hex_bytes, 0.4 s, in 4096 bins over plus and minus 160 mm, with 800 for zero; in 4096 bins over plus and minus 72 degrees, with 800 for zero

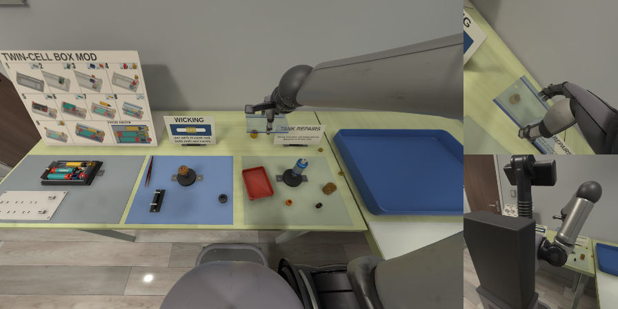R 109 332 361, 0 100 1, 1 -1 100, 65, tips 13 0 105, 20 78 105, 5 78 105, -8 36 47. Base. Camera 457, 0 82 58, 100 0 0

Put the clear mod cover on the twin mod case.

7FE8078048008008005EB80080080080080080080080080080080080078198A800
